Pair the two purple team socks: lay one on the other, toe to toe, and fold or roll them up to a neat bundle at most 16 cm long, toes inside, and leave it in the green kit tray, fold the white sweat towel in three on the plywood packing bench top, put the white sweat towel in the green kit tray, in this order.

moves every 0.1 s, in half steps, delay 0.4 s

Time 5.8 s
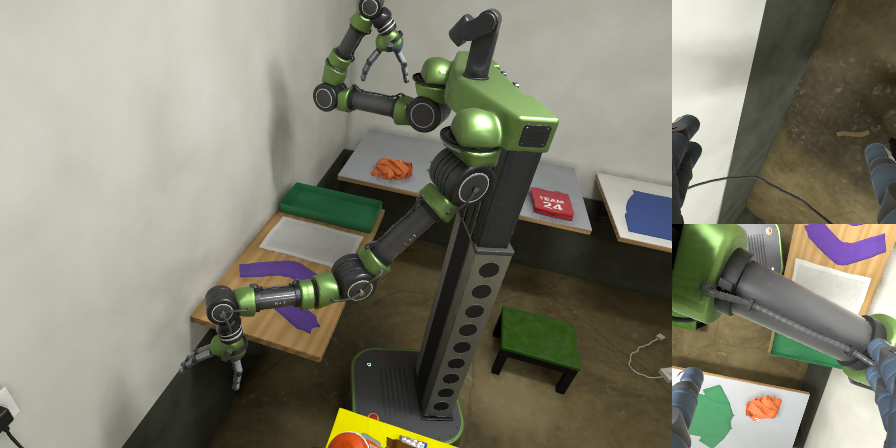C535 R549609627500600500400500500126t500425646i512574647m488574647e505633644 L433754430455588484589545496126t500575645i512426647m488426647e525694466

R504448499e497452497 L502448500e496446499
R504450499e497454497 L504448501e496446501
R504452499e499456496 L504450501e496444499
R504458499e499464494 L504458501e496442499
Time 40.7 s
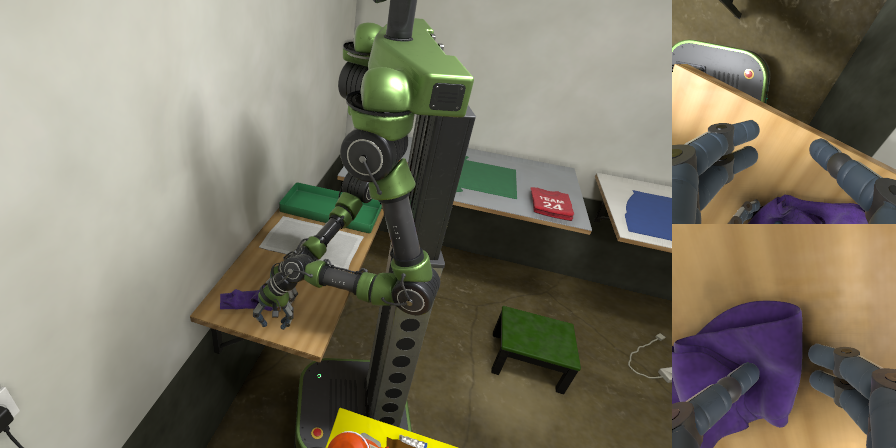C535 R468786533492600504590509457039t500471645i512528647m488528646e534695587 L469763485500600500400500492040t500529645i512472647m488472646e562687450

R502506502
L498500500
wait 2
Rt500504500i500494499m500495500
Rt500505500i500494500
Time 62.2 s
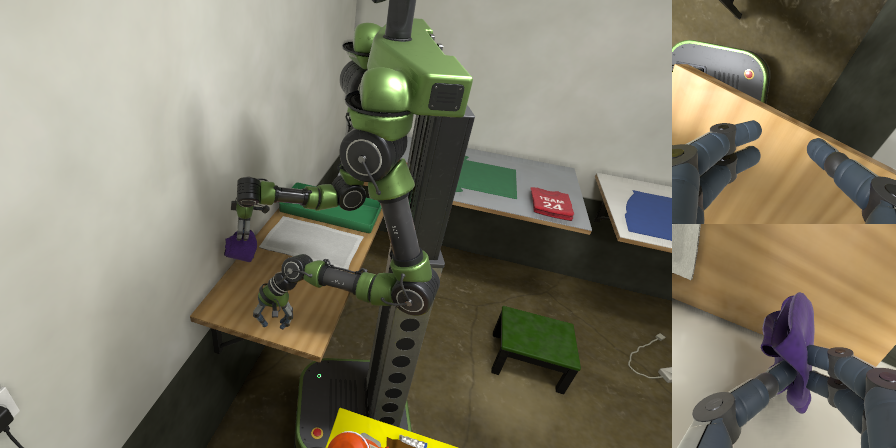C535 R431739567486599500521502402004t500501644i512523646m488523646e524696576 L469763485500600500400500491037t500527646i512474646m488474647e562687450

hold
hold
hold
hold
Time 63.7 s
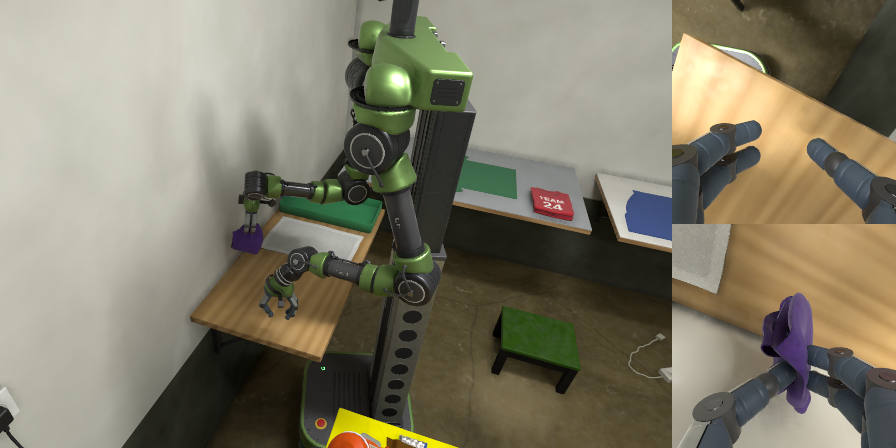C535 R436739580486599500519503402004t500501644i512523646m488523646e529696586 L473763498500600500400500493037t500527646i512474646m488474647e565687459

B473433488
B473432487
B473431487
B473433488
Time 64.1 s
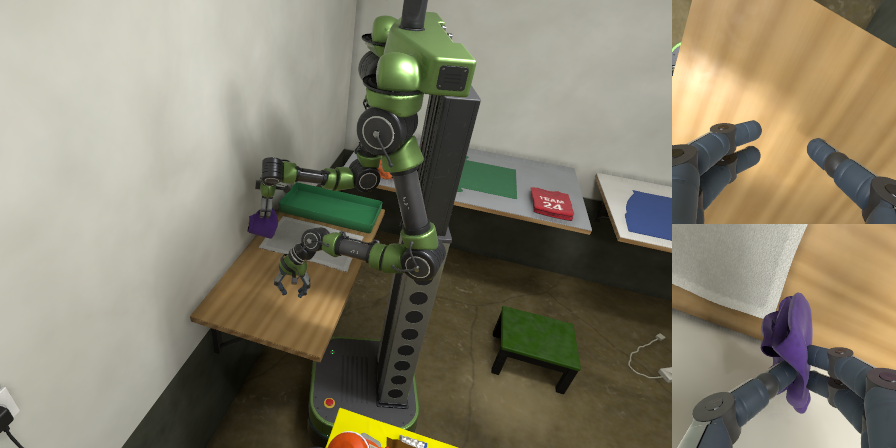C535 R448739608486599500516503401004t500501644i512523646m488523646e540696609 L482763524500600500400500496037t500527646i512474646m488474647e573687481

B474436488
B476440489
B478445490
B480451491
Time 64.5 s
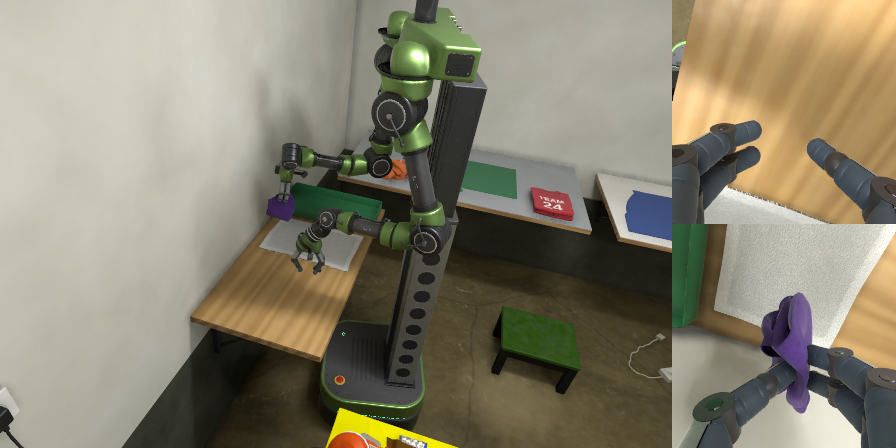C535 R462739639486599501512502401004t500501644i512523646m488523646e554696637 L493763554500600500400500500037t500527646i512474646m488474647e582687508

B483458492
B487466493
B490474495
B494483497
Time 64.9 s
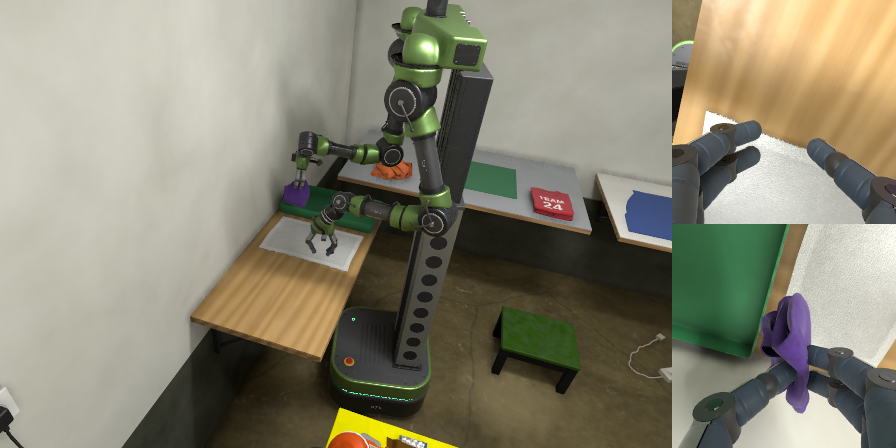C535 R476739666486599501509502400004t500501644i512523646m488523646e568696662 L505763580500600500400500503037t500527646i512474646m488474647e592687532

hold
hold
hold
B500499500
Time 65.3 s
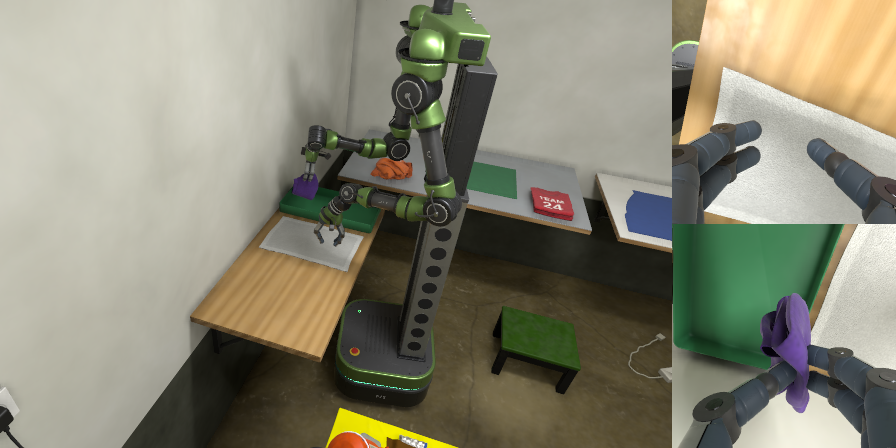C535 R484739681486599501508502400004t500501644i512523646m488523646e577696676 L511763594500600500400500505037t500527646i512474646m488474647e598687546

hold
hold
hold
hold
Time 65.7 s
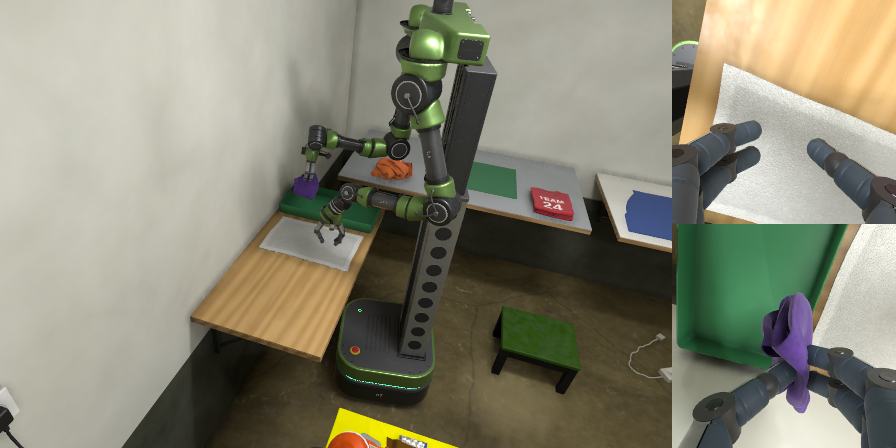C535 R484739681486599501508503400004t500501644i512523646m488523646e577696678 L511763594500600500400500505037t500527646i512474646m488474647e599687548

hold
hold
hold
hold
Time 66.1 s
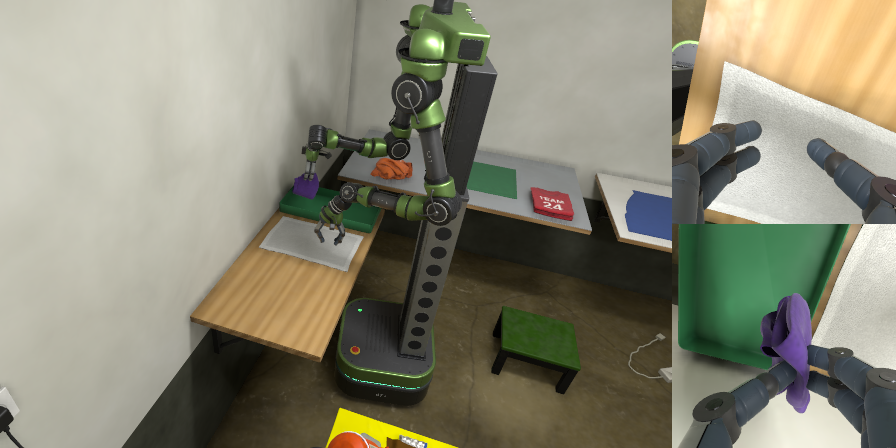C535 R484739682486599501507502400004t500501644i512523646m488523646e577696678 L511763595500600500400500505037t500527646i512474646m488474647e599687548

hold
R495504505500504500500
R488510509500510498500
R473520516499518494500
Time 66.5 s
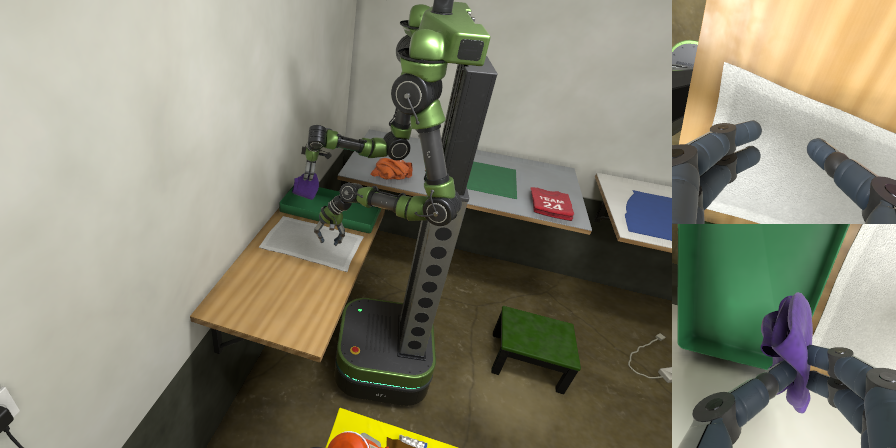C535 R484739681486599501508502400004t500501644i512523646m488523646e578696678 L511763595500600500400500505037t500527646i512474646m488474647e599687548

R462528523496526493500
R453542529498534490500
R452554531497538488500
R461568529497536488500
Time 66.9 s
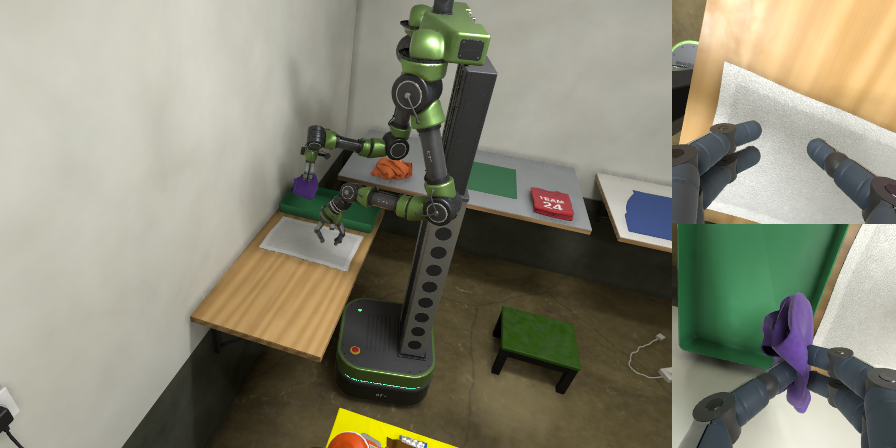C535 R483740682487599502504502400004t500501644i512523646m488523646e576696678 L511763595500600500400500505037t500527646i512474646m488474647e599687548

R477578526495532487500
R496582530493524489500
R511580539494516493500
R520574553493510497500
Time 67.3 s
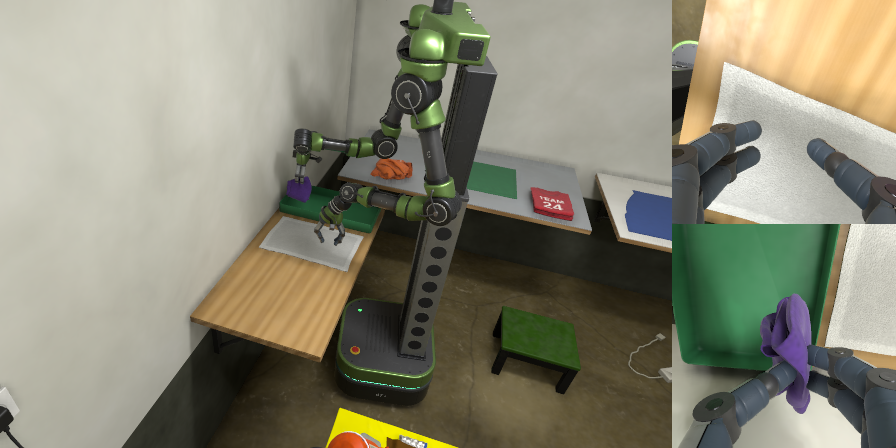C535 R475748687493600502485501401004t500501644i512523646m488523646e564694677 L511763595500600500400500505037t500527646i512474646m488474647e599687548

R524566562494506501500
R524560562493504504500
R521556557493502504500
R517550547
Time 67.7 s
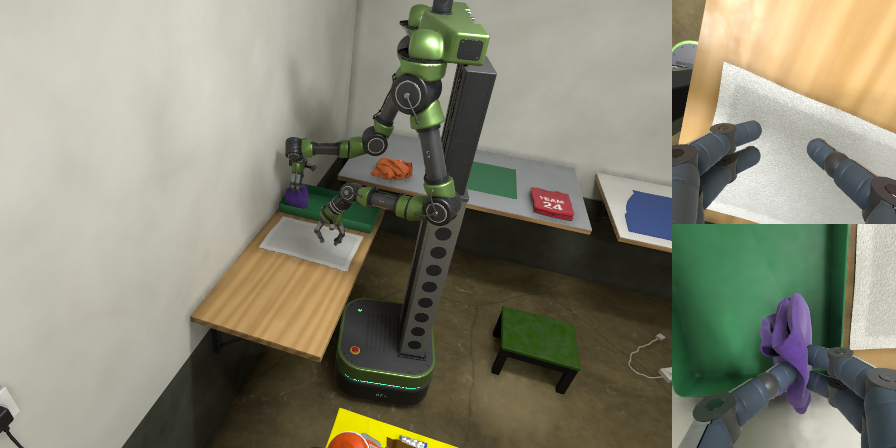C535 R474762692500600499472499404004t500501644i512523646m488523646e554692678 L511763595500600500400500505037t500527646i512474646m488474647e599687548

R515544540494500501500
R514536534
R512530528497500503500
R508520519
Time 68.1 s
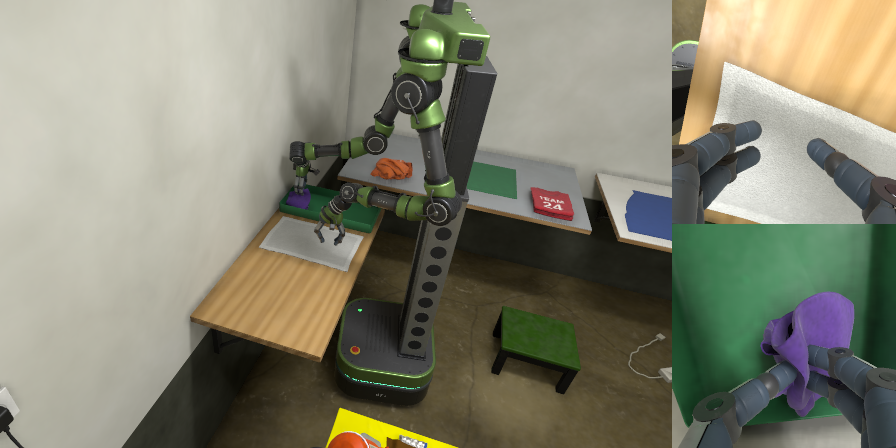C535 R477773703499600494470494405004t500501644i512523646m488523646e555692681 L511763595500600500400500505037t500527646i512474646m488474647e599687548

hold
hold
hold
hold
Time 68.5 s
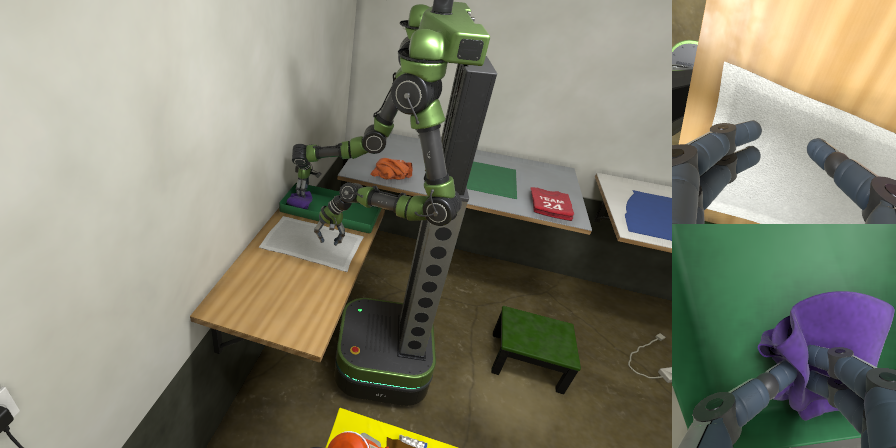C535 R479779708498600492470492405004t500501644i512523646m488523646e555692683 L511763595500600500400500505037t500527646i512474646m488474647e599687548

hold
R502498498
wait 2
Rt500503499i500495499
Rt500489501i500499499m500500499
Rt500476502i500504500m500504500
Rt500473501i500505500m500506500
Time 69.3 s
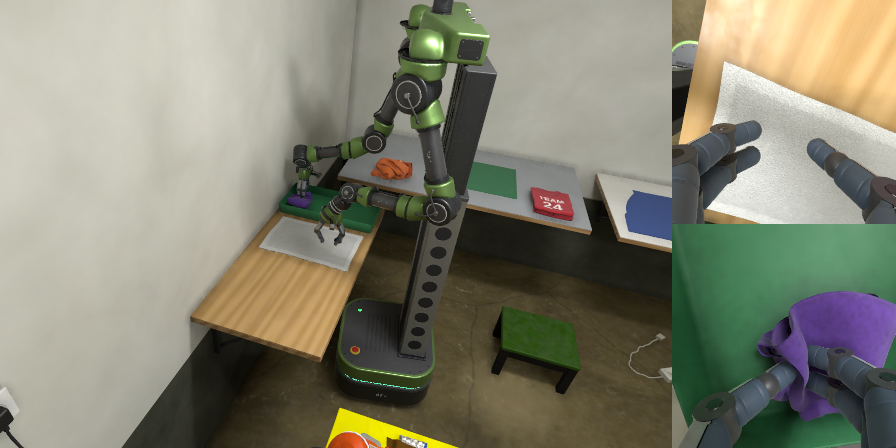C535 R479780709497600492470491405004t500501644i512523646m488523646e555692683 L511763595500600500400500505037t500527646i512474646m488474647e599687548

Rt500480500i500505501m500505501
hold
hold
Rt500499500
hold
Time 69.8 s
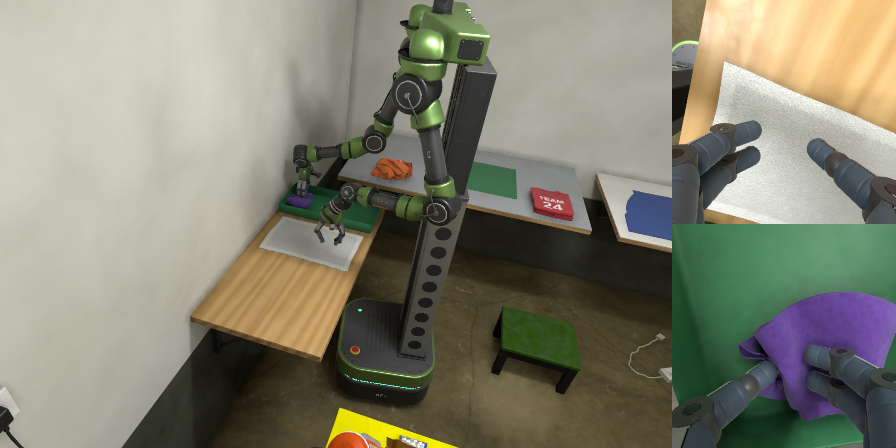C535 R479780709497600492470491405027t500481646i512525646m488525646e555692683 L511763595500600500400500505037t500527646i512474646m488474647e599687548

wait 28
R502496500i500499500m500499500
R504484499500498500500t500502500i500498500m500498500 L506502499
R506466499500496500500t500506499i500495499m500496499 L509504496
R511442495500490500500t500501500i500499500m500499500 L517508494500502500500
R517424486500484502500i500501500 L523510491500504500500
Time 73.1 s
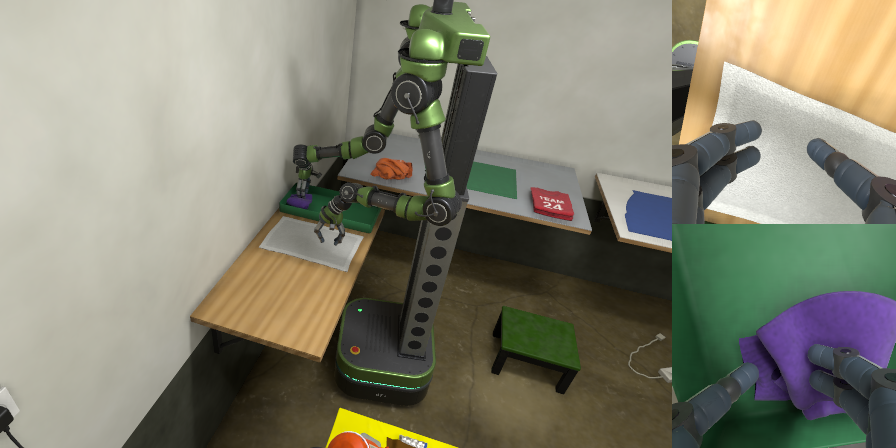C535 R479780709497600492470491405039t500471645i512527647m488527647e555692683 L511763595500600500400500505037t500527646i512474646m488474647e599687548

R535426465503472503500 L524512490
R553438443503464503500 L524510490500504502500
R569464425505458503500 L523508491500504502500
R575484414505454503500 L521506491500504502500
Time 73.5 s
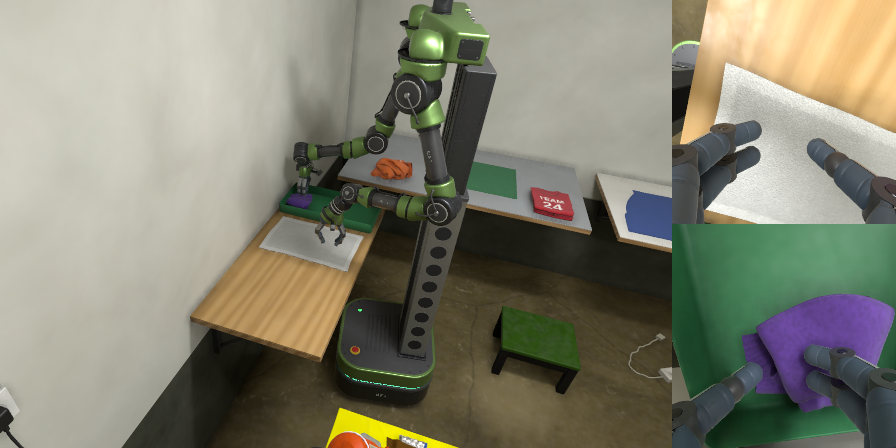C535 R480775709498600492472491404033t500474645i512524646m488525646e558693683 L512764595500600500400500505037t500527646i512474646m488474647e600687547

R580498408505452503500 L517504494500504502500
R579502406505452503500 L515502495500504502500
R579502406505454503500 L515502495500504502500
R579502406505454503500 L515502493500504502500
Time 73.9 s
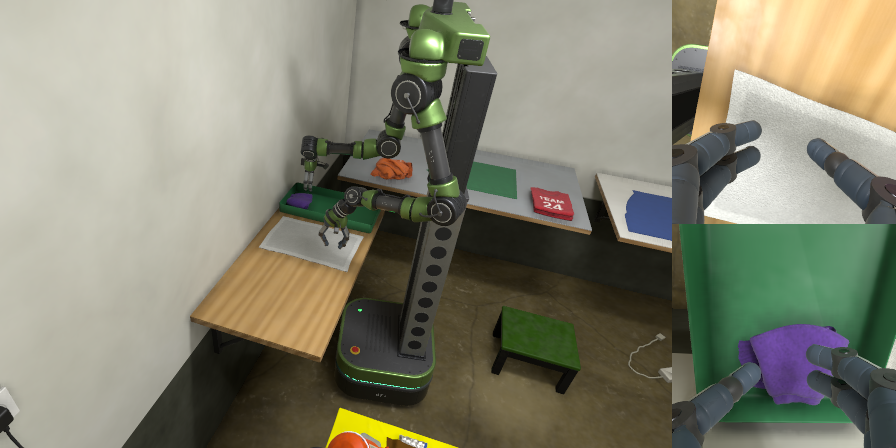C535 R487764701497600493490493401036t500473645i512526646m488525646e572695680 L516766593499600500400499507037t500527646i512474646m488474647e602685545

R580502408505454503500 L515504493
R580502408505452503500 L517504494500502502500
R577504407502452502500 L517504494501502504500
R577504407502454502500 L515504495501504504500
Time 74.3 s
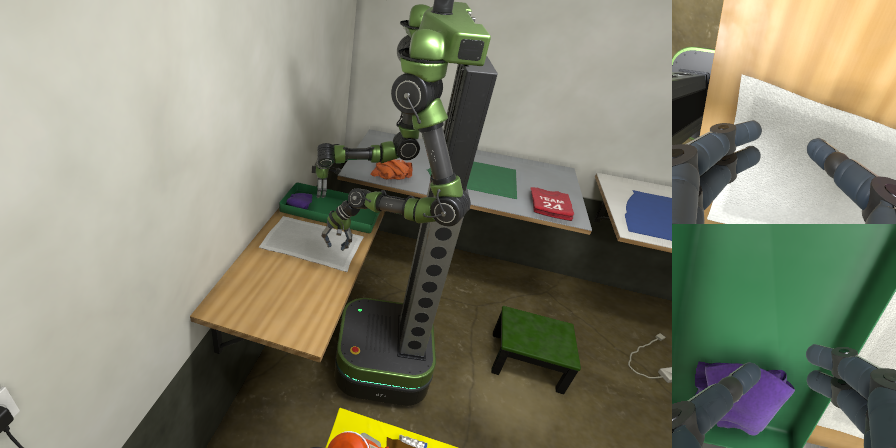C535 R500764685497600496518497402036t500473645i512526646m488525646e590695680 L519766592498600500400498510037t500527646i512474646m488474647e604684543

R577502407504454501500 L515504495
R577504407504454501500 L515504495500504502500
R577506407504454499500 L517506494
R577510407504454499500 L517508492500504502500
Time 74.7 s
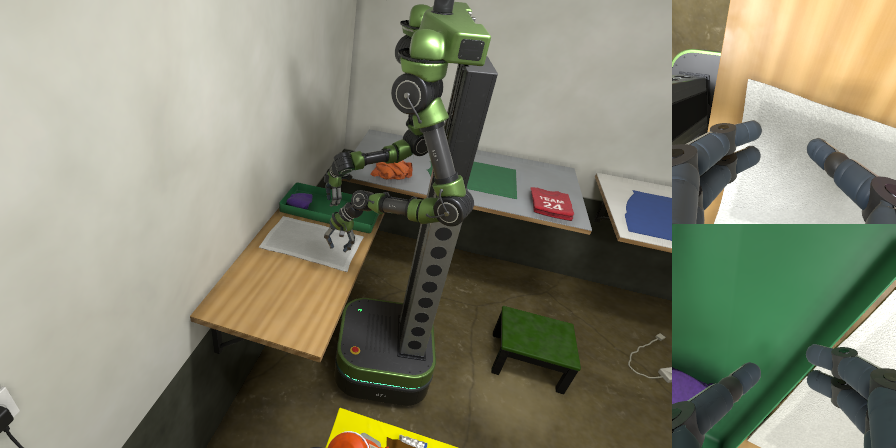C535 R514765669496600499544501410036t500473645i512526646m488525646e602693688 L521767591497600501401497511037t500527646i512474646m488474647e606682541

R580526408504454499500 L521520491
R578542411504456499500 L526534490
R569566423502462498500 L528552490
R556578440500470498500 L527564492
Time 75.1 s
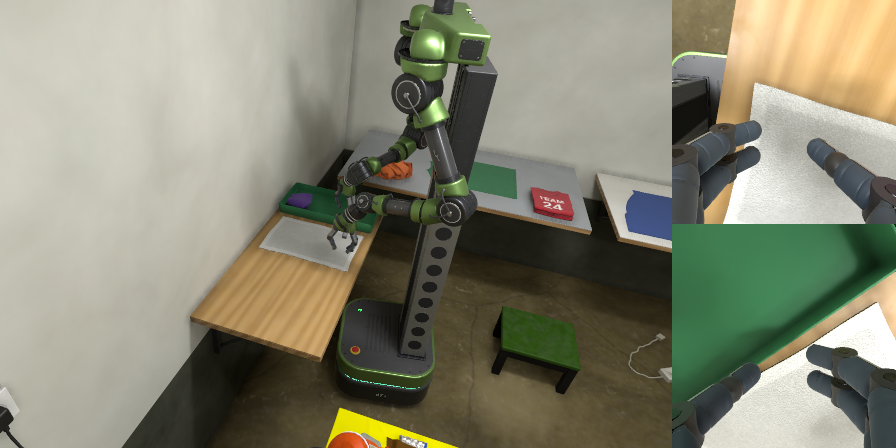C535 R527765653495600501567504426036t500473645i512526646m488525646e602691699 L524768590496600501401495513037t500527646i512474646m488474647e607681538

R535582463500482498500 L520568496
R518572482 L510566498
R505556493 L504554499
R502540500498500498500 L500540502
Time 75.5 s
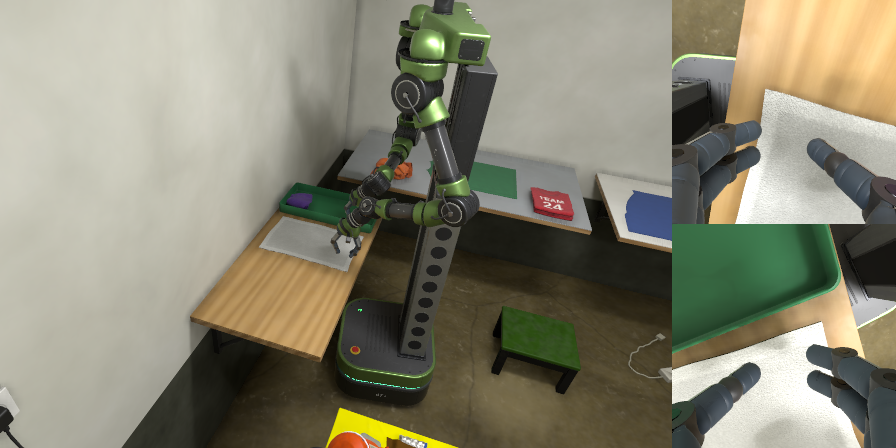C535 R541771639494600503584507446036t500473645i512526646m488525646e592692703 L528773588495600501401495514037t500527646i512474646m488474647e607679535

R500522502
L500508502
hold
Rm500501500
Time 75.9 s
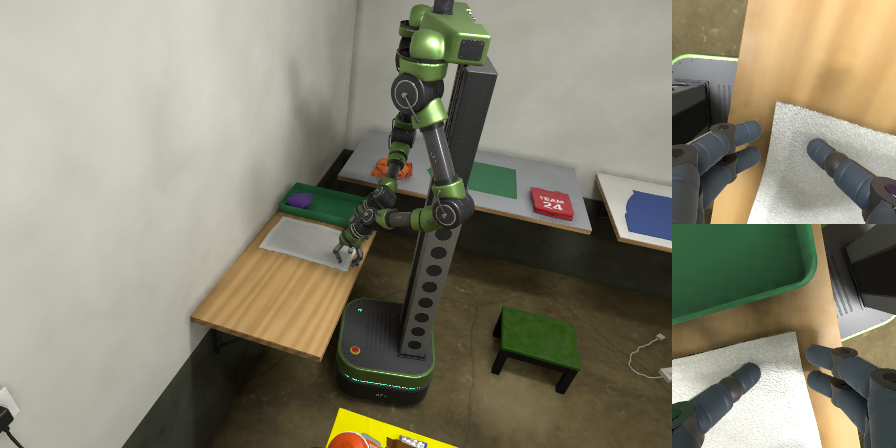C535 R545784634494600503588506453036t500473645i512526646m488525646e588693699 L530784587495600501401495514037t500527646i512474646m488474647e603681536

Rt500501500 Lt500500499
Rt500504500i500497500m500497500 Lt500495499i500504500m500504500
Ri500496500m500496500 Lm500505500
Rt500505500 Li500504500m500505500
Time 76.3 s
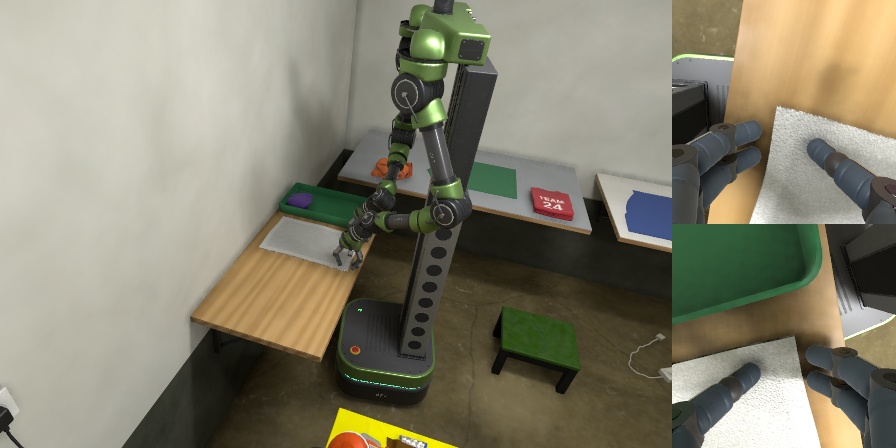C535 R545786634495600502588505453036t500472645i512526646m488525646e588693698 L530786587495600501401495514036t500527646i512474646m488474647e602682536

Rt500505500i500496500m500496500 Lt500496500i500504500m500505500
Ri500496500m500496500 Lt500496500i500504500m500505500
Rt500505500m500496500 Lt500496500i500504500m500505500
Rt500505500i500496500m500496500 Lt500496500i500504500m500505500
Rt500505500m500496500 Lt500496500i500504500m500505500
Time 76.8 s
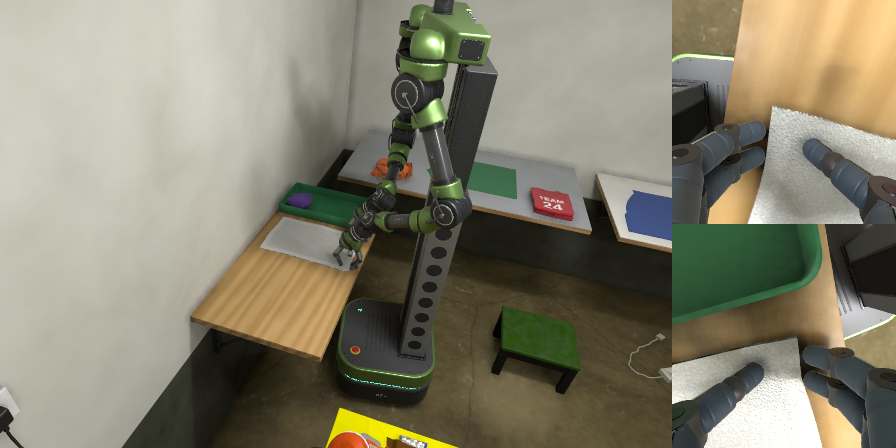C535 R545786634495600502588505453030t500476645i512523646m488522646e588693698 L530787587495600501401495514029t500523645i512477646m488478647e602682536

Rt500505500i500496500m500496500 Lt500496500i500504500m500505500
Rt500505500i500496500m500496500 Lt500495500i500505500m500505500
Rt500505500m500496500 Lt500495500i500505500m500506500
Rt500505500i500496500m500496500 Lt500495500i500505500m500506500
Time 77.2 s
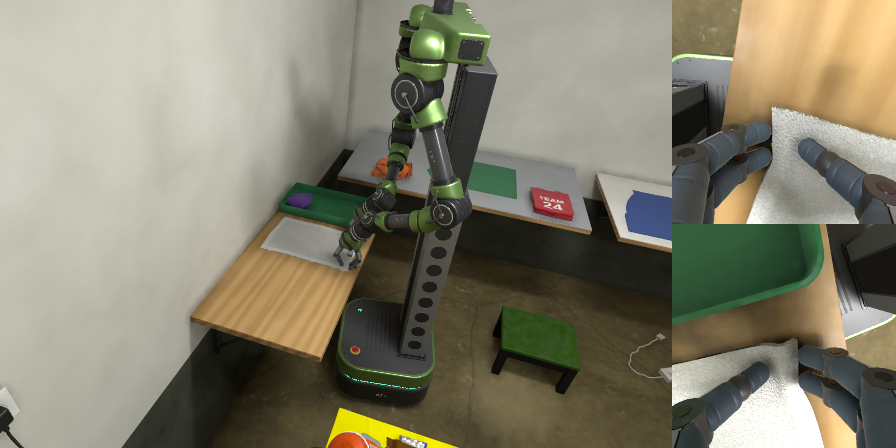C535 R545786634495600502588505453021t500480645i512519646m488518646e588693698 L530787587495600501401495514020t500520645i512482646m488484647e602682536

Rt500505500i500496500m500496500 Lt500494500i500505500m500506500
Rt500505500m500496500 Lt500494499i500505500m500507499
Rt500505500i500496500m500495500 Lt500498499i500505500m500507499
Rt500500499i500496501m500495500 Li500506500m500508499
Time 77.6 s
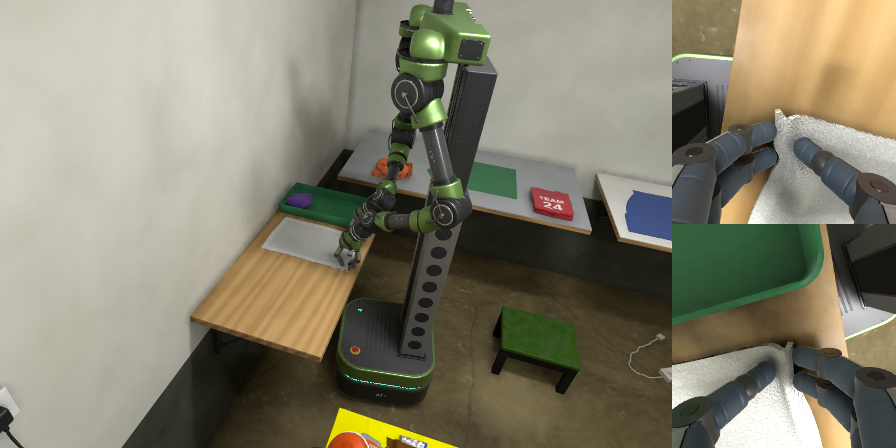C535 R545786634495600502588506453012t500485645i512515646m488514646e587693698 L530786587495600501401495514012t500516646i512486647m488488647e602682536

Rt500499500m500494500 Li500506499
Ri500495500m500493499 Li500507499m500503498
Ri500494499m500493499 Li500502499m500504498
Ri500493499m500492499 Lt500494498i500504498m500507497
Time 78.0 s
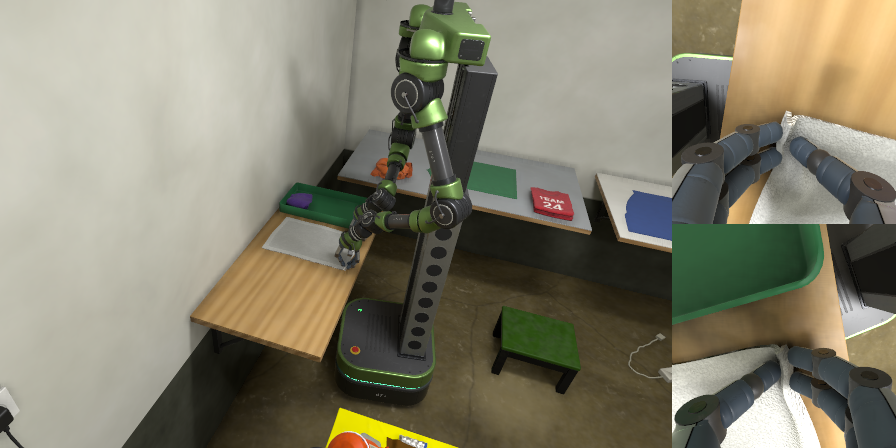C535 R545786634495600502588506453004t500489646i512511646m488510647e587693698 L530786587495600501401495514005t500514646i512491647m488492648e602682536

Lt500491496i500506497m500509496
Rt500503499i500497499m500496498 Lt500489496i500507497m500511496
Rt500508497i500495497m500493496
Rt500511495i500493496m500491495 L500502500
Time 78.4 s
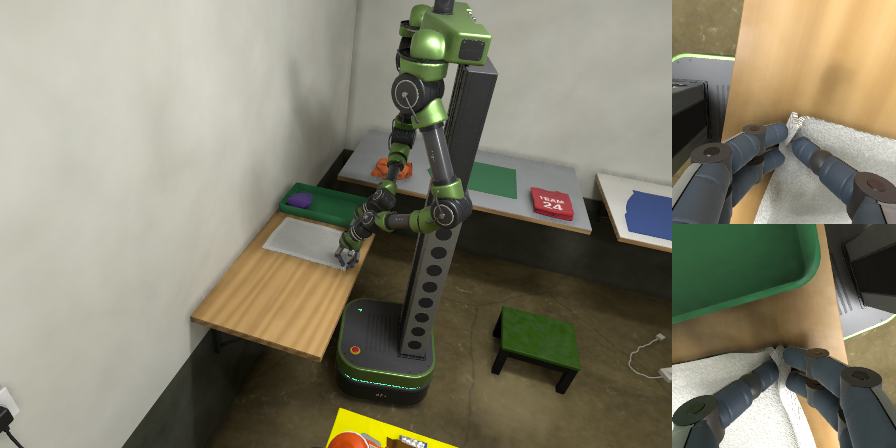C535 R545786634495600502588505453002t500488646i512507647m488507648e587693698 L530786587495600501401495514004t500515646i512495647m488494648e602682536

Rt500512495i500492496
Rm500490496
Rt500511496
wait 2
R510494498 L509492496
R520482496 L519480494
R520460496 L519460492
R510442498500500498500 L509442496500500498500i500507497
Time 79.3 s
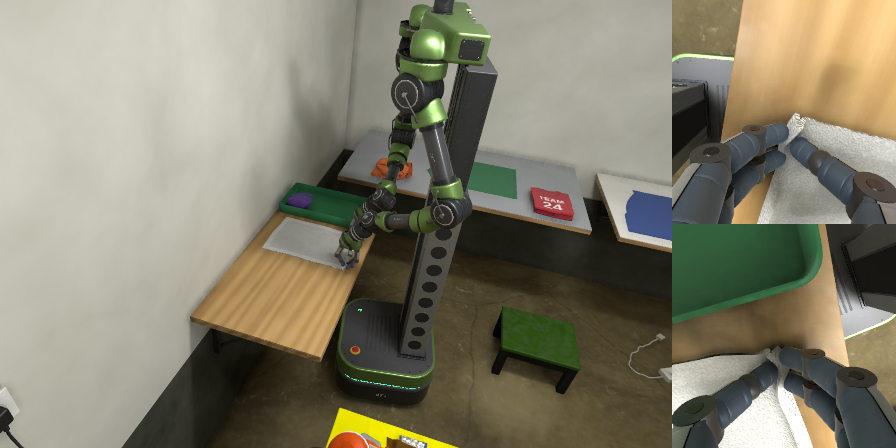C535 R545786634495600502588506453000t500487646i512504647m488505648e587693698 L530786587495600501401495514002t500514645i512495647m488495648e602682536

R485430505499500496500 L485430505
R462428515 L462428513499500496500
R436438525499500494500 L433436523497500497500
R417450531499500494500 L414450529497500495500
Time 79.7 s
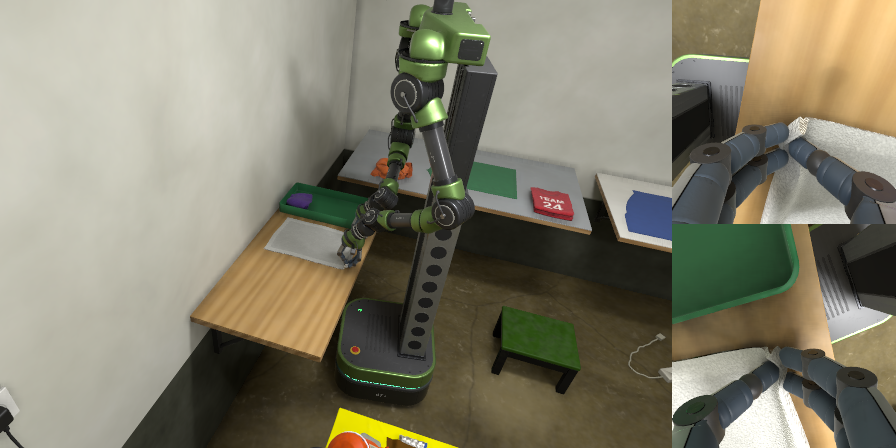C535 R547782633495600502588505453000t500488646i512504647m488504647e587693699 L532782587495600501401495514000t500513645i512495647m488497647e603680533

R404470536 L401468534
R400486537500500498500 L397486535499500494500
R401506534500500498500 L399506533
R405522534 L403522532
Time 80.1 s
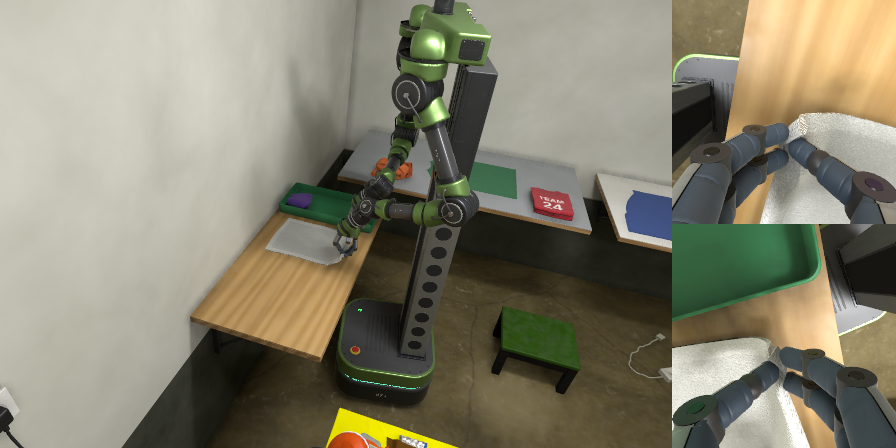C535 R541771635498600501588502453000t500488646i512504647m488504647e591692702 L526771589497600501401497514000t500513645i512495647m488497647e607680537

R414536529 L412536528
R424546527 L422544526
R437552522 L435548521
R451552519 L449550518
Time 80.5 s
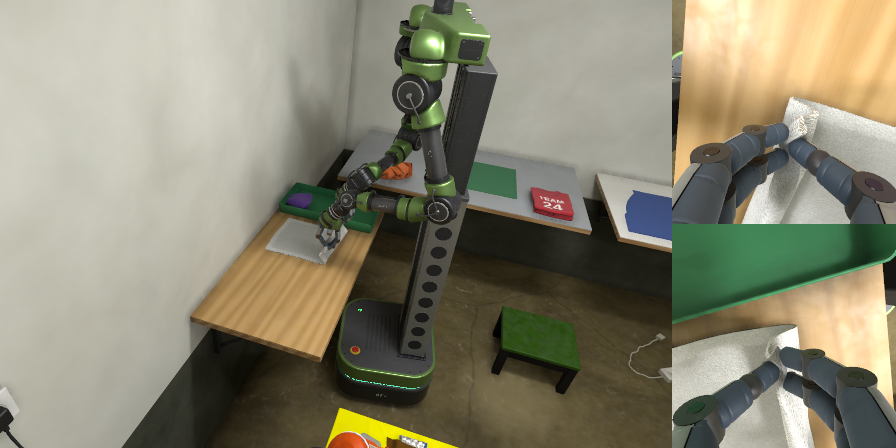C535 R524769641500600500588499453000t500488646i512504647m488504648e596693696 L509769595500600500401500514000t500512645i512495647m488497647e600688550

R464548514 L462546513
R476542510 L476540510
R487528505 L487526505
hold
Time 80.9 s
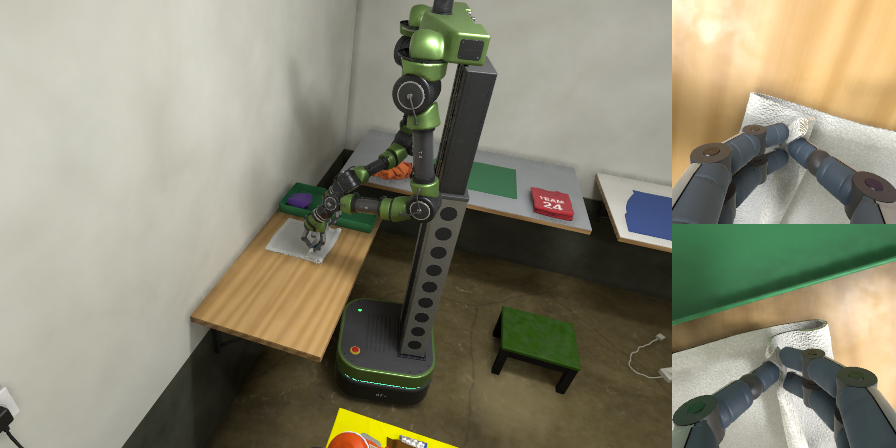C535 R511776645501600500588499453000t500488646i512504647m488504648e593695688 L495776599500600500401500514000t500512645i512495647m488497647e587693559

R500504500
hold
hold
Rt500508497i500495498m500494497 Lt500494497i500504497m500505496
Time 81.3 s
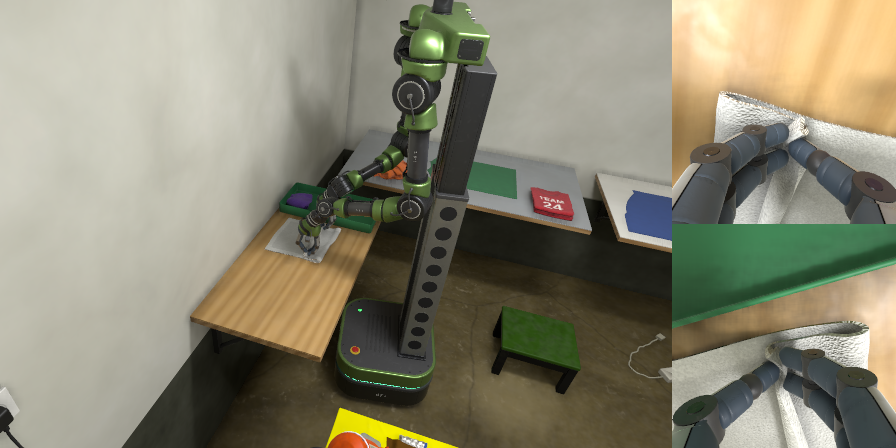C535 R506783647500600500588500453000t500488646i512504647m488504648e589695684 L491783601500600500401500514000t500512645i512495647m488497647e580694563

Rt500499499i500506500m500505499 Lt500502499i500494499m500494499
Rt500488500i500517500m500517499 Lt500511500i500483500m500482499
Rt500485500i500519500m500518499 Lt500515501i500480501m500481500
Rt500487500i500516500m500517500 Lt500514501m500482500
Rm500509500 Lt500506500i500492500m500490500
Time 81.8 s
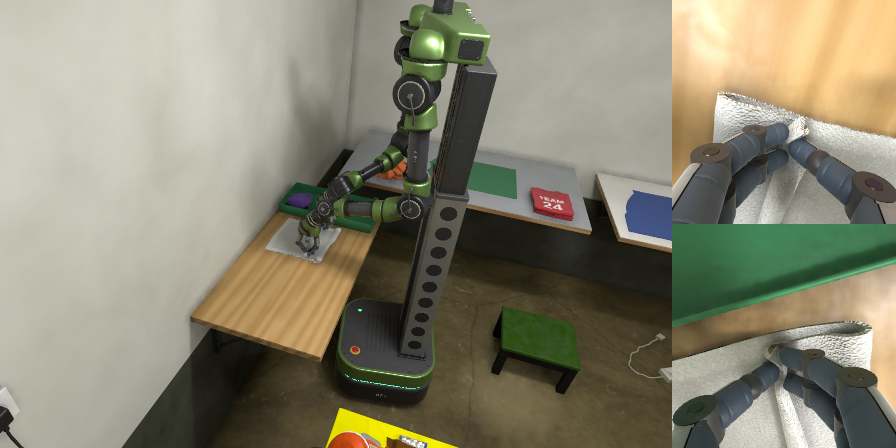C535 R506783647500600500588500453000t500488646i512505647m488505648e588695684 L491783601500600500401500514000t500512645i512495647m488497647e580694563

hold
hold
hold
hold
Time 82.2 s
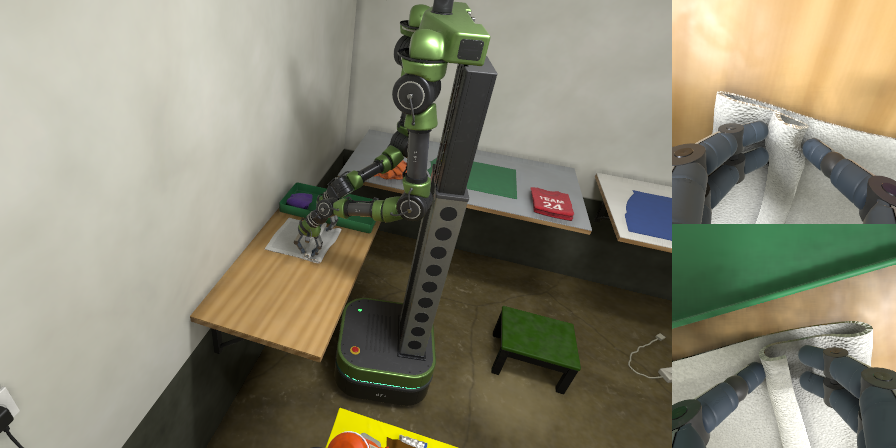C535 R506783647500600500588500453029t500475645i512522647m488522647e588695684 L491783601500600500401500514031t500526645i512477647m488479646e580694563

R489498505 L489496505
R475494508 L473494508
R452490515 L452490515
R437486520 L437486520
R421484524500502498500 L424482525500502498500
